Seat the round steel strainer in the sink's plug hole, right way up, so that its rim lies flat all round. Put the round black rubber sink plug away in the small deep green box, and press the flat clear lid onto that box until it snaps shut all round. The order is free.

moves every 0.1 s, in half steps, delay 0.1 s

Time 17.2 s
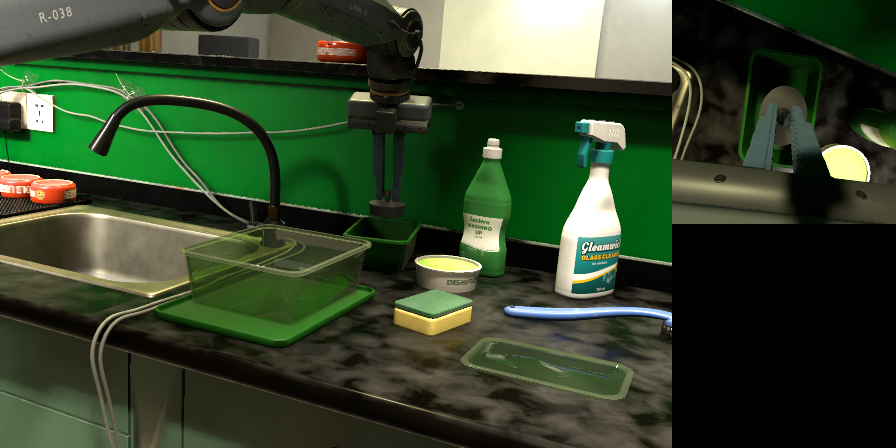C512 R529558572507595529597500476016e463486465

hold
R500500500500500500500
hold
hold
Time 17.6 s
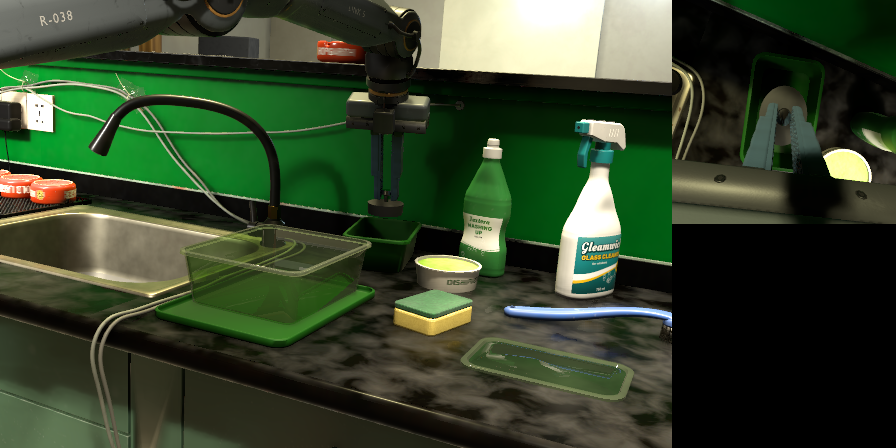C512 R529558572507595530597500476016e462485465

hold
hold
R501520497
R503544497500502500500
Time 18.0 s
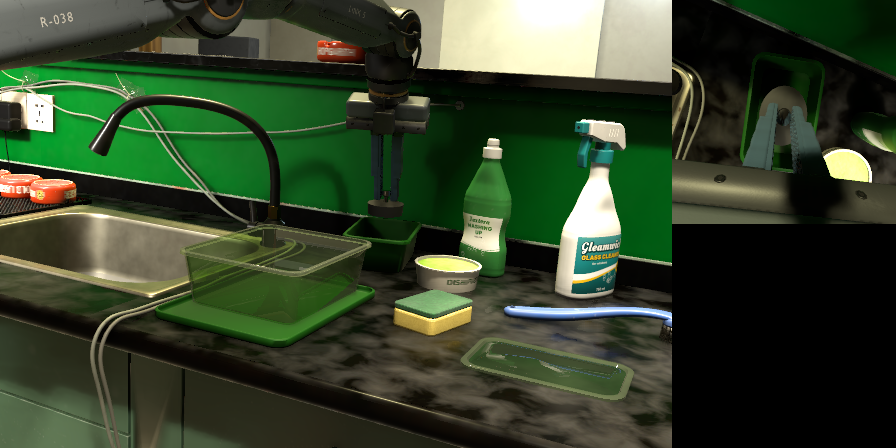C512 R529559572507595530597500476016e462485465

R501560497
R500560500502502499500
R500556500
R500548500
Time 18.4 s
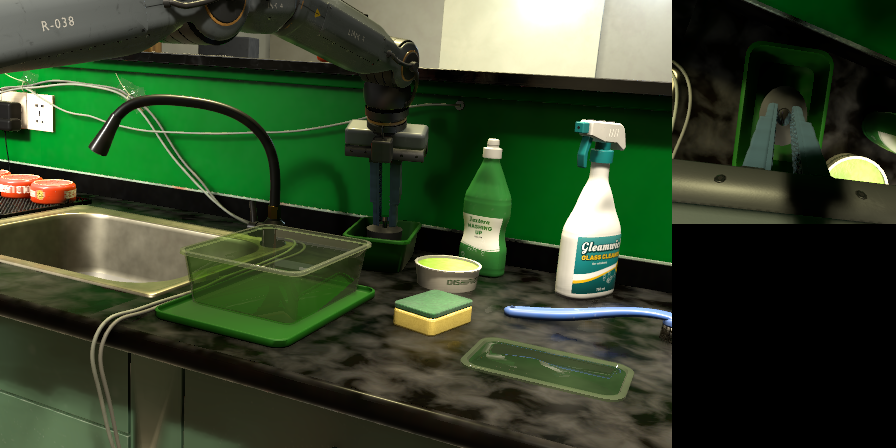C512 R529572572508595530597500475016e463487465

R499534498
R500522500
R500510500
hold
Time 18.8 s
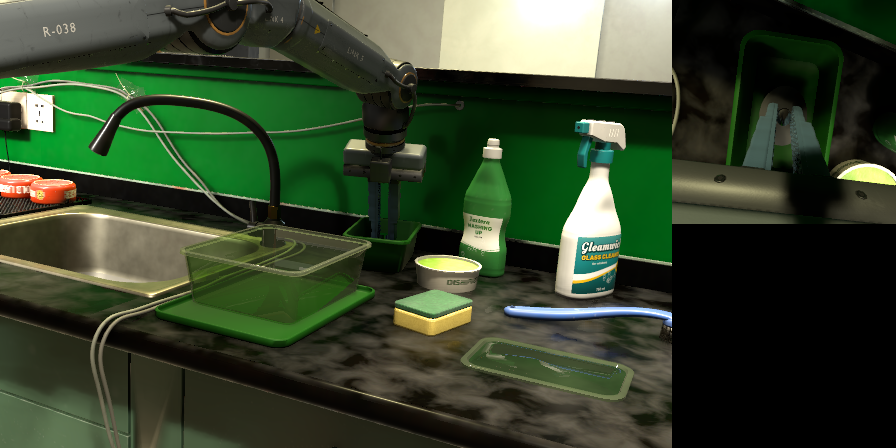C512 R529577572508595530597500475016e463490466

hold
R502500499
hold
R499502498
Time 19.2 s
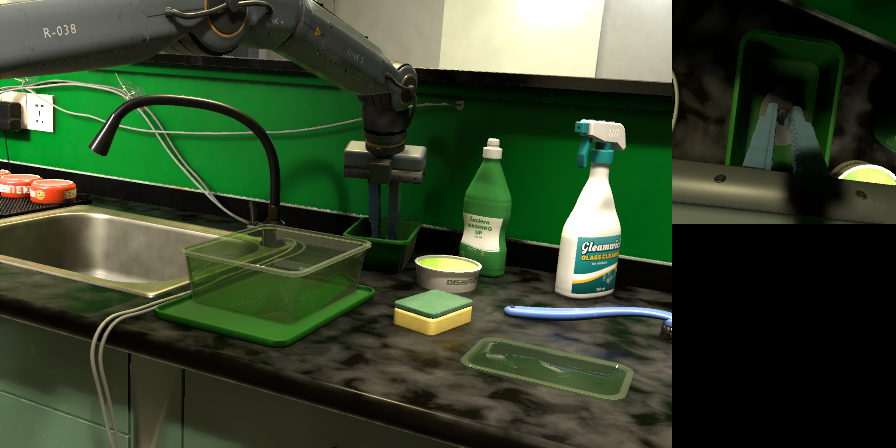C512 R529577572508595530597500475016e463490466

R499504498
R500506500
R500500500
hold
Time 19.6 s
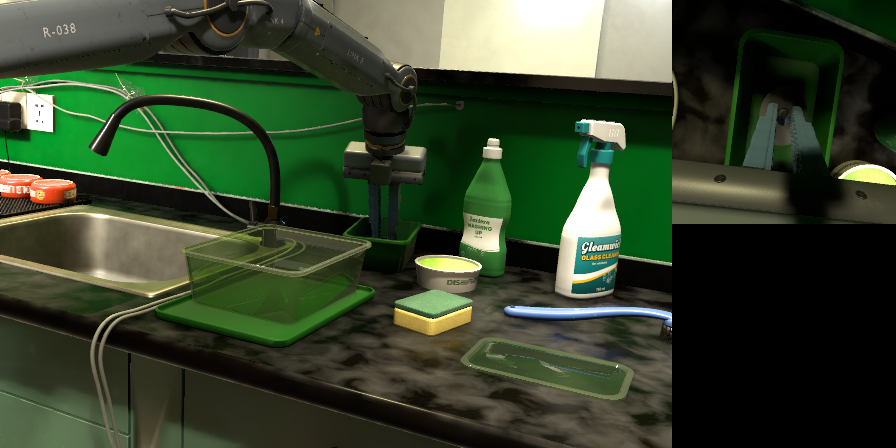C512 R529577571508595531597500475016e463489466

hold
hold
hold
hold
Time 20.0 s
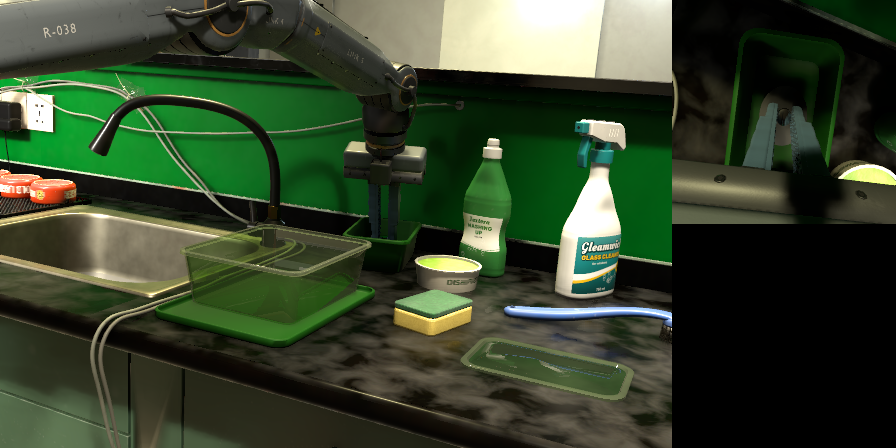C512 R529577571508595530597500475016e463489466

R500500500500500500519
hold
hold
hold
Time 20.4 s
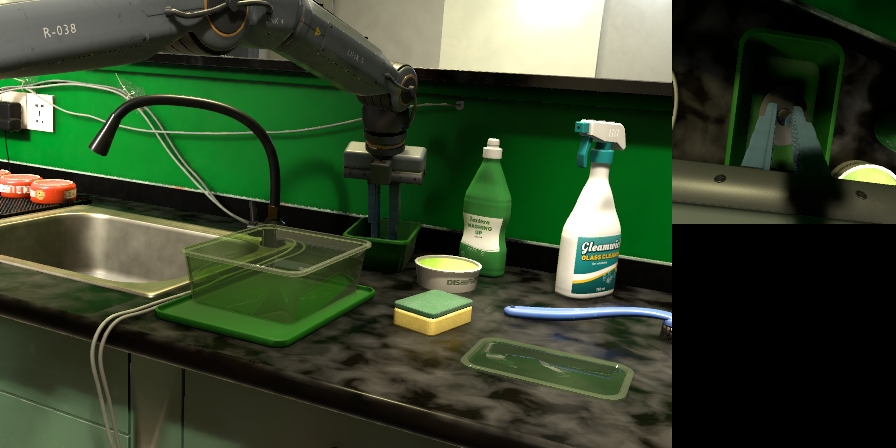C512 R529578572508595530597500475035e463489466

hold
hold
R494494483
R489490462498500501500
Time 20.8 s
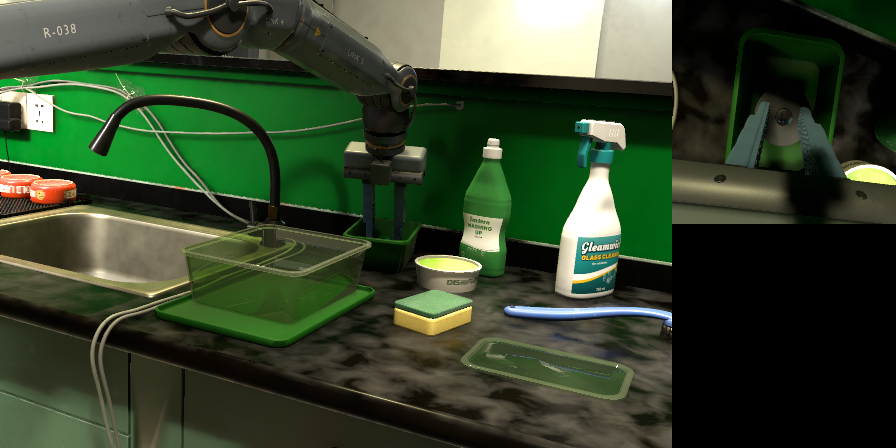C512 R529578570508595530597500475035e463487465

R483488445490500501500
R478500438482500504500
R475500437480500505500
R477498434480500505500
